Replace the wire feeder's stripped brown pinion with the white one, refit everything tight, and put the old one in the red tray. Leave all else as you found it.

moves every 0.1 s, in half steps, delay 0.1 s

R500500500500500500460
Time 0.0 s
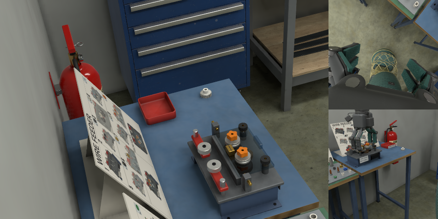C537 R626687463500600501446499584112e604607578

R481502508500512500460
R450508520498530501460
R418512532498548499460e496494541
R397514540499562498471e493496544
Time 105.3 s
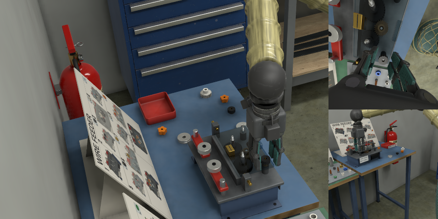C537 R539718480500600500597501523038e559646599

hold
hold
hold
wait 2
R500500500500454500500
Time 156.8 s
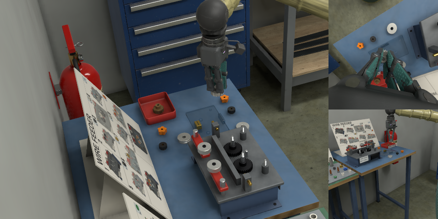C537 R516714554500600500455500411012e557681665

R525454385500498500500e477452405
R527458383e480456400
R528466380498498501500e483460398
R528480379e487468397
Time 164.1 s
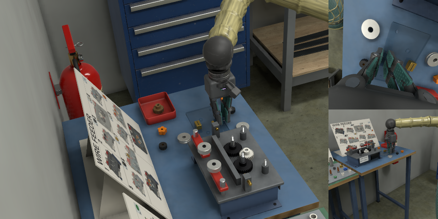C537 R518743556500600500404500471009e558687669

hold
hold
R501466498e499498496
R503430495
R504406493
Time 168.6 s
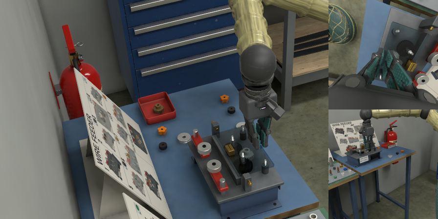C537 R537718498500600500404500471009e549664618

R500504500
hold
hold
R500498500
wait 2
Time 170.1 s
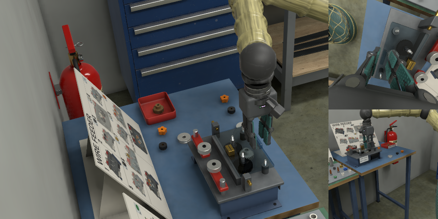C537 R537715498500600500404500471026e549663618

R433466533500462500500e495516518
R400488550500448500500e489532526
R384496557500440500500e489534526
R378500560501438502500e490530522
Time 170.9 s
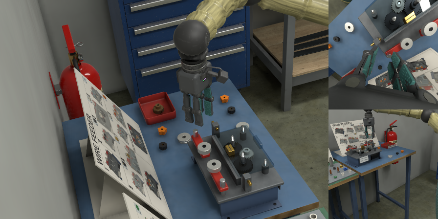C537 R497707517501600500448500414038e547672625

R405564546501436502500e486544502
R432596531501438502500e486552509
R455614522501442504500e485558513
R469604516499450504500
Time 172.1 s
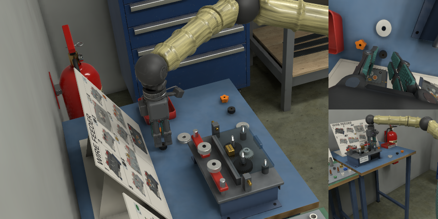C537 R472737530500600500520500402038e542688627

R500534500
R500536500
R500526500500500500462
R502512499
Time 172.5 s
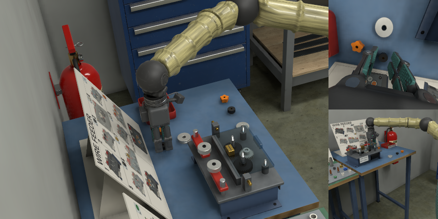C537 R471743530500600500520500402038e542690628

hold
hold
hold
hold
R506462494500488500500e501494498
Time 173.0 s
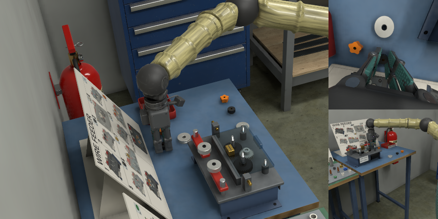C537 R472744530500600500520500402020e542691628

R514426490500478500500e504478493
R524396482501470502500e507462488
R532384475501464502500e507456481
R541380469502460499500e509452474
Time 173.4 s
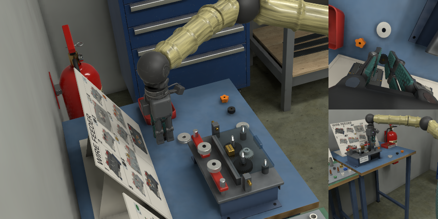C537 R474731528500600500534500406020e542687627

R548388464501460498500e510452472
R568420448500462500500e509462474
R592454432500462500500e505476475
R604484422500460500500e500488473
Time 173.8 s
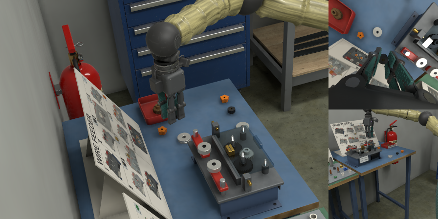C537 R485708520500600500560500420020e544677622

R605494420499460498500e499492469
R607500419499460498500e499492463
R607502419499460498500e499492456
R607500419499462498500e502488451
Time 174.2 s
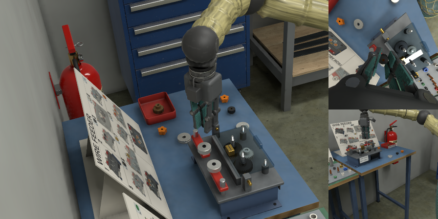C537 R507706503499600500581501441020e545674615

R606500422499462498500e501494448
R597502428499464498500e501496448
R585508436499468498500e502496451
R563518453499476498500e499506463
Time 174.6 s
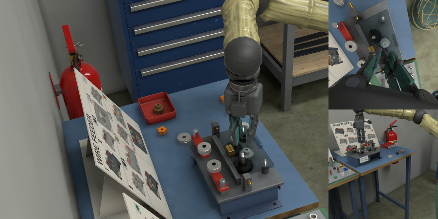C537 R530706487500600500594500466020e545672604

R541530469500482500500
R519534486
R507530496
R500516500
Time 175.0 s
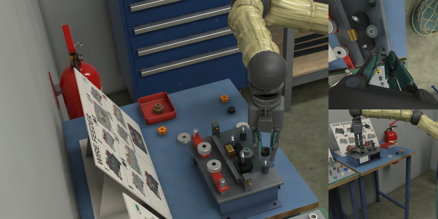C537 R540712480500600501598500480020e545674598

hold
hold
hold
R500500500
R500504500
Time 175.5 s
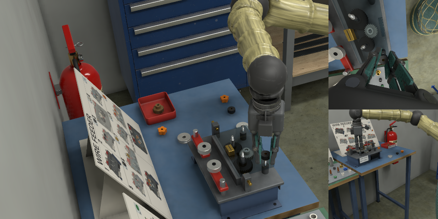C537 R540714480500600500598500480020e544675599

R502508499
R502508499
R500508500
R500510500
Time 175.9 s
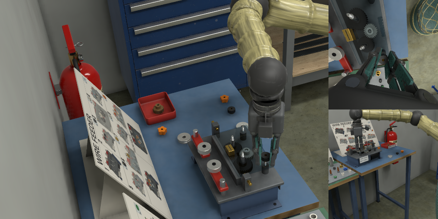C537 R540715480500600500598500480020e544675599

R502510499
R502510499
R502506499
hold
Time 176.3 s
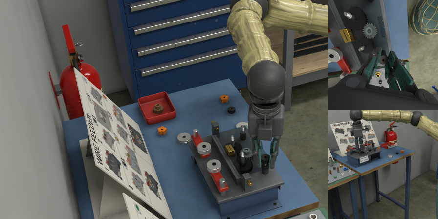C537 R539717480500600500598500480020e544676599

hold
R502506499500542500500e501500502
R502506499500584500500
R502506499500602500500e506482505
R502506499500606500500
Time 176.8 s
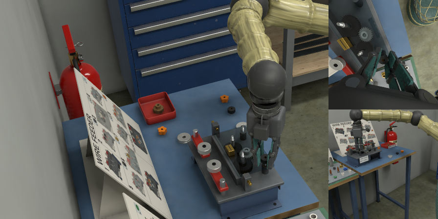C537 R539717480500600500587500451020e544674599

R502506499500608500500e507478504
R502504499500608500500
R502504499500608500500e509478503
R502504499500608500500
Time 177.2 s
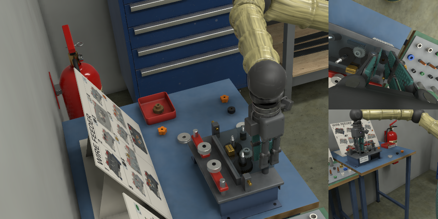C537 R539717480500600500527500404020e546669600

R502504499499608498500e511474501
R502504499500608500500e511474501
R502504499500608500500
R502504499500608500500e515472500
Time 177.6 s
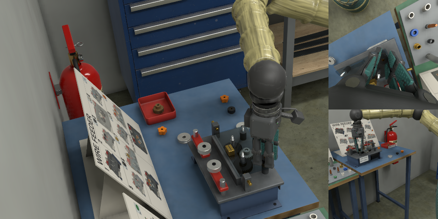C537 R539717480500600500449500414020e549663600

R502504499500608500500
R502504499500608500500e516470497
R502502499500608500500
R500502500499606498500e518468497
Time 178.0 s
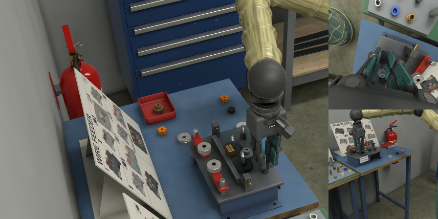C537 R539718480500600500403500477020e552656600

R500502500500606500500
R500502500500608500500e521466494
R500502500500608500500
R500502500499608498500e525464492
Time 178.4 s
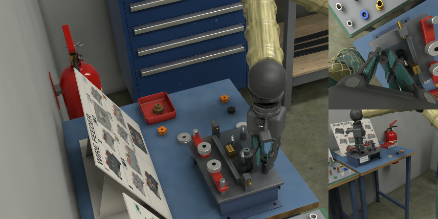C537 R539718480500600500416500554020e557648599

R500502500499610498500e524464490
R500502500500612500500
R500500500500612500500e531458486
R500500500500612500500
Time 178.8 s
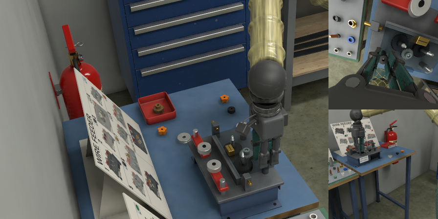C537 R539718480500600500482500598020e563639596

R500500500499612498500e538458482
R500500500500612500500e540458479
R500500500500614500500
R500500500500614500500e548454473
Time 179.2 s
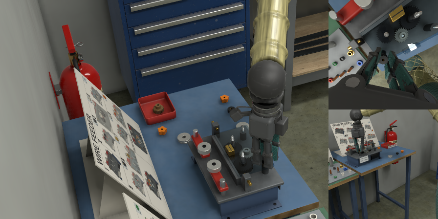C537 R539718480500600500561500579020e571631593

R500500500500578500500
R500500500500532500500
hold
hold
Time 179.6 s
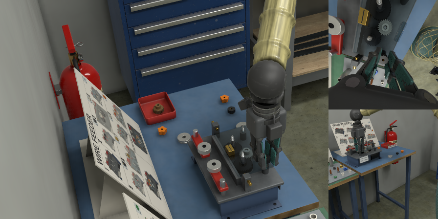C537 R539718480500600500594500534020e578624588

R500500500500450500512e477520515
R500500500500400500500e456540528
R501500502500384500500e451548530
R500500500501384502500
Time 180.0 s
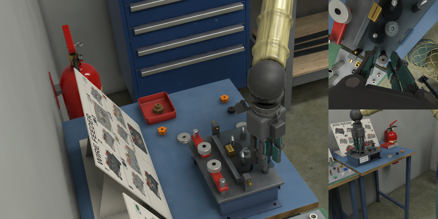C537 R539718480500600500576500565032e573628591

R502500499501384502500e456546522
R502500499500386500500
R498502501500388500500e461548516
R500500500500390500500
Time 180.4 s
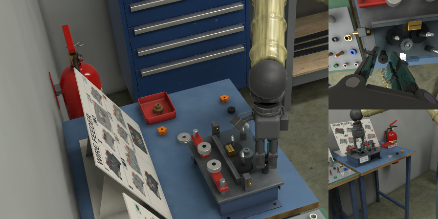C537 R540718480500600500500500600032e564638596

R502500499500392500500e470544511
R502500499500392500500
R500502500500392500500e473542506
R499500498500390500500
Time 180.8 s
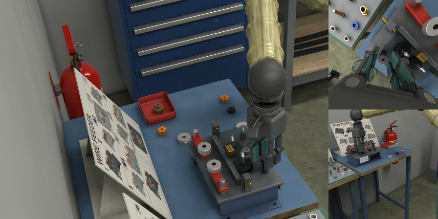C537 R539718480500600500427500569032e558647599

R500500500500390500500e476538505
R502500499500392500500e478538505
R502502499500392500500
R500502500501394502500e482534501
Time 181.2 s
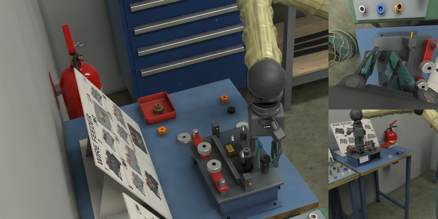C537 R539718480500600500400500494032e553655600

R502498499501396502500
R502500499500396500500e485532500
R501500498500396500500
R499502498500396500500e485532500
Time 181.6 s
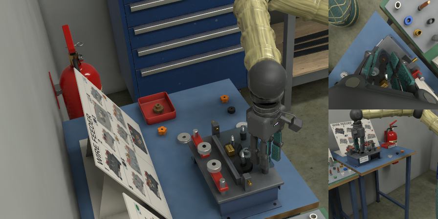C537 R540717480500600500434500425032e549662600

R500500500500396500500
R500500500500396500500e487530500
R502500499500396500500
R502500499500396500500e489528499
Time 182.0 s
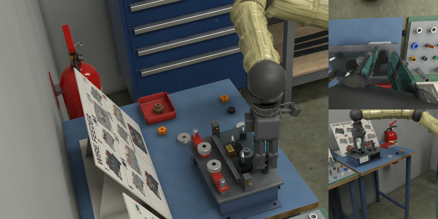C537 R539718480500600500506500400032e547668600

R502500499500396500500
R500500500500396500500e491526499
R500500500500442500468
R500502500500524500500
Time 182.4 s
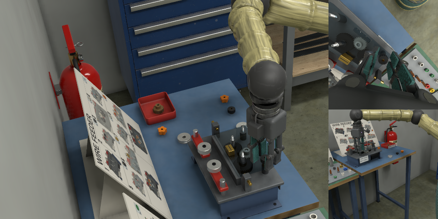C537 R540717480500600500575500433032e545673600

R502498499500584500500e507480502
R502496499500602500500
R502496499500606500500e509476501
R502496499500606500500
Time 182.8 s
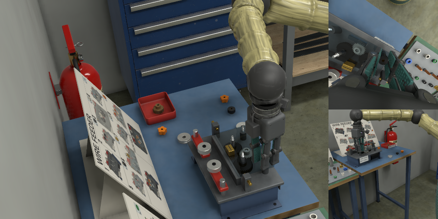C537 R539718480500600500541500409020e546671600

R502496499500604500500e511474501
R502496499500604500500
R500496500500604500500e513472500
R500496500502604499500
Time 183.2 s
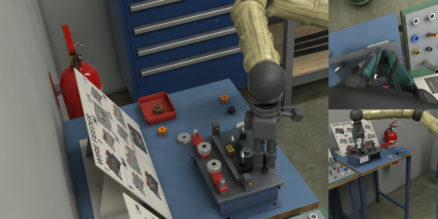C537 R539718480500600500464500407020e548665600

R500496500500604500500e514470498
R502496499500604500500
R500496500502608499500e516468497
R502496499500608500500
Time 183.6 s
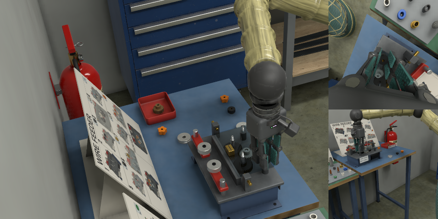C537 R539718480500600500409500459020e551658600

R502496499500608500500e518468497
R500496500500610500500
R500496500499610498500e522464495
R502496499499610498500
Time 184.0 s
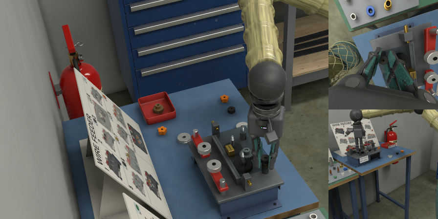C537 R539718480500600500407500538020e555651599

R502496499499608498500e525462492
R502496499499608498500e525466492
R502496499499610498500
R502496499499612498500e532458488
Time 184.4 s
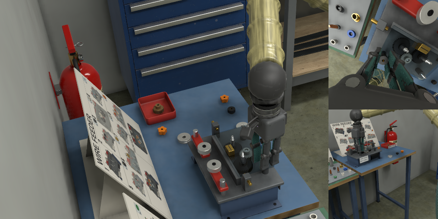C537 R539718480500600500464500593020e561643597

R502496499500612500500e533458486
R502496499500614500500
R502496499500614500500e542454481
R502496499500614500500
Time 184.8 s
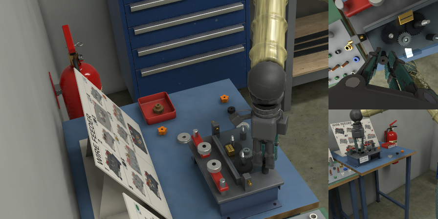C537 R539719480500600500546500589020e569633593

R502496499500610500500e545458476
R502496499500570500500
R502496499500526500500
hold
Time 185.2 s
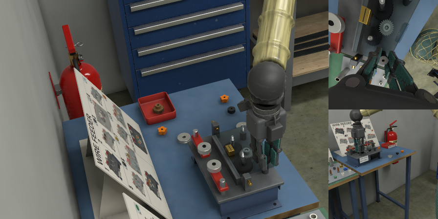C537 R539719480500600500593500536020e577625589

hold
R502496499500450500512
R502496499500400500500e456540528
R500498500500382500500
